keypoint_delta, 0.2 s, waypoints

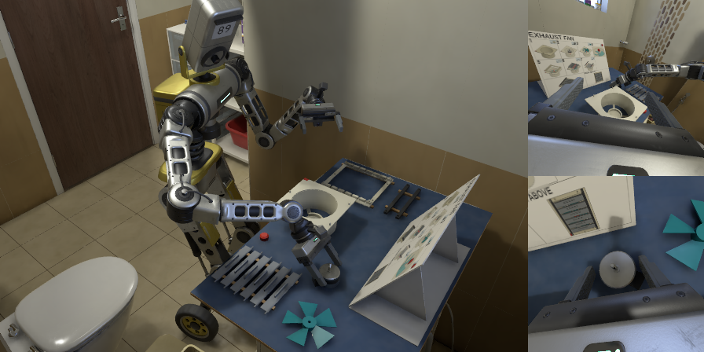R 172 930 837, 54 76 -37, -59 3 -80, 78. L 183 705 1253, 6 10 -99, -100 1 -6, 110. Base. Camera 1810, -1 58 81, 100 1 0

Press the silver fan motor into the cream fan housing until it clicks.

R499494490491509526514505511 L500500500 B500500500
